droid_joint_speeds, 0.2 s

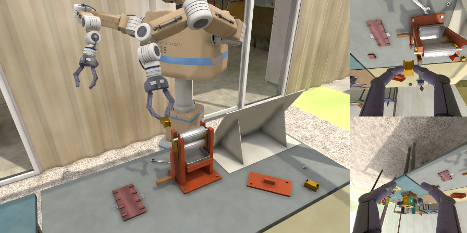R joints 127 64 -121 137 -65 -16 53, 399 -333 338, 53 7 -84, -24 97 -7, 54, tips 0 -35 146, 0 35 146. L joints 117 -5 -122 81 -80 14 133, 465 170 326, 25 34 -91, -81 59 0, 19, tips 0 18 145, 0 -17 146. Torso joints 637. Base. Camera 1158 665 788, -74 -47 -49, -51 86 -5

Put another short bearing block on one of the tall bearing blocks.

[-0.01, -0.01, 0.00, -0.03, 0.01, 0.00, -0.02, 0.57, 0.000, 0.000, 0.000, 0.000, 0.000, 0.000, -0.01, -0.01, -0.02, -0.04, 0.01, 0.01, -0.03, 0.97, 0.000, 0.000, 0.000, 0.000, 0.000, 0.000, 0.000, -0.057, 0.018, 0.27]
